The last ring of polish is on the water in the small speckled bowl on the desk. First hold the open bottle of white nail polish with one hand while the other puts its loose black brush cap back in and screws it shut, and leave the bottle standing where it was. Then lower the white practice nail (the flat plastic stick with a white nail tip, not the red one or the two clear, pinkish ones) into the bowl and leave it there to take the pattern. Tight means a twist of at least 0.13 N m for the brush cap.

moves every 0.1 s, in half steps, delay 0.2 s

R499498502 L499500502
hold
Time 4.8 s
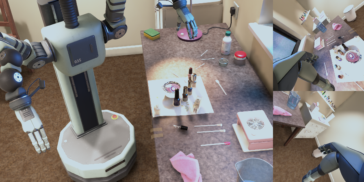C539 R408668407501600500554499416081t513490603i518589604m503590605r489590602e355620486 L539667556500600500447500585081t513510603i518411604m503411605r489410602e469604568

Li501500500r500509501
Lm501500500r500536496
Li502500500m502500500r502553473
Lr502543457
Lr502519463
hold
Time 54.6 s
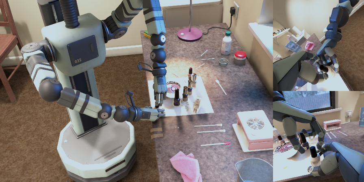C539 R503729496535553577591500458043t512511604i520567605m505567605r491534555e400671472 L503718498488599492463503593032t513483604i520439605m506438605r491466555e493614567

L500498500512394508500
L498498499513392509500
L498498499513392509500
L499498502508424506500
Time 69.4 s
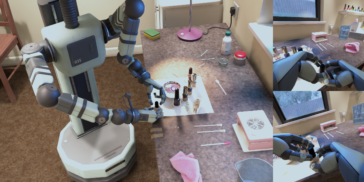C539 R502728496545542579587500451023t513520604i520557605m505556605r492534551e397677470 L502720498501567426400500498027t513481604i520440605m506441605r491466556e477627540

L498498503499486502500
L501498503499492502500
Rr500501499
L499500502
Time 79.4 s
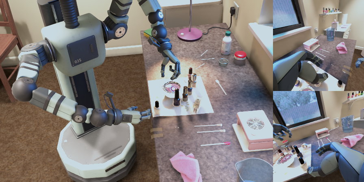C539 R486710477544542579587500451047t512509605i520569606m505569605r492534556e379663465 L516692509468577445411495545030t512482604i520440606m506439605r491466555e483604588

Lt500524499i494477498m499519468
Lt501520498i495483497m502511468
Lt500512498
hold
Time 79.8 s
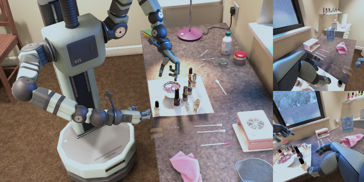C539 R486710477544542579587500451047t512509605i520569606m505569605r492534556e379663465 L516692509468577445411495545051t512502605i515416606m505461577r491466555e483604588

Lm500501497
hold
hold
Lm500500499
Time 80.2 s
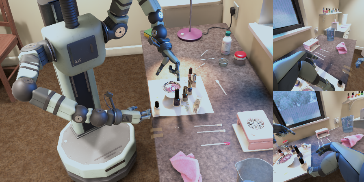C539 R486710477544542579587500451047t512509605i520569606m505569605r492534556e379663465 L516692509468577445411495545060t512510603i513411604m505463563r491466555e483604588

L500500500t500495501i499506501
L508504503503496499500t500492500i499509499
L519508508506494499500t500490496i499511495
L537516513511490498500t500489490i500510490
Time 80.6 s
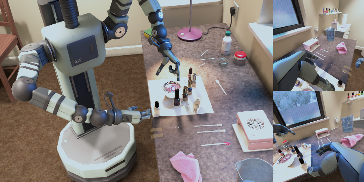C539 R486710477544542579587500451047t512509605i520569606m505569605r492534556e379663465 L517692509468577445411495545056t513507604i513415605m505463562r491466555e483604587

L555526518515486496500t500489488i500510488
L570532521518480495500t501489490i501509492
L581538523522478496500t501490495i501509497
L584538525523478494500t501490498i501510500
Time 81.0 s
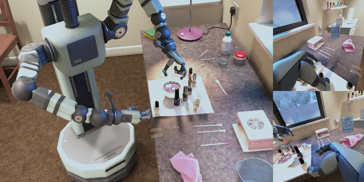C539 R486710477545542579587500451047t512509605i520569606m505569605r492534556e379663465 L527697512475583450407493536033t513493594i513430593m505463562r491466555e485605582

L586538526523476494500t501490499i501511500
L585538524522476496500t501491500i501505500
L585538524523478494500t500496500i500501499
L584538525523478494500t499501499i501505498m500500499r500500499
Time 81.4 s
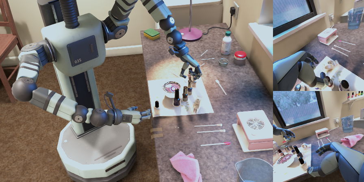C539 R487710477544542579587500451047t512509605i520569606m505569605r492534556e379663465 L546706517485591461402492518015t514480590i514442592m505463562r491466555e490611571

L585538524522478493500t499505500i500501500m499500500r500500501
L585540524522476493500t500501500i500502501m500500501
L584540525523476494500t501497500i500500501m500500501
L576534523521480495500
